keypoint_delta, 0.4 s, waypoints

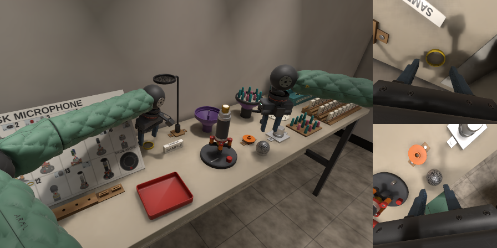R 342 462 717, 0 100 0, 100 0 6, 38. L -143 544 739, -17 98 12, -59 0 -81, 68. Camera 587, 2 54 84, 100 -4 0

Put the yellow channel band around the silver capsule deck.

R500500500499500499499500499 L499529501
